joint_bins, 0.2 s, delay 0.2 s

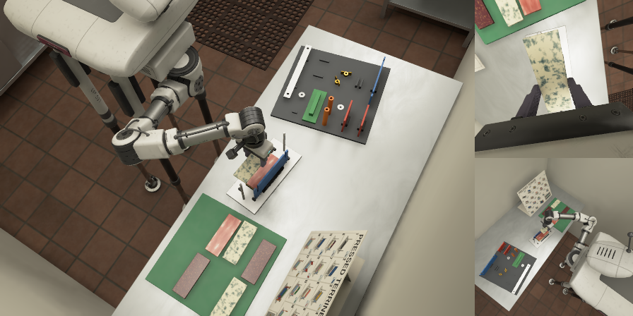R joints 84 107 -70 121 114 -97 -42, 596 -125 180, 0 -2 -100, -99 11 0, 51. Torso joints 627. Base. Camera 964 -615 1416, -30 33 -89, 85 53 -9

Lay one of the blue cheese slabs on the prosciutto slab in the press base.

128 120 110 137 111 139 132 115 128 128 128 128
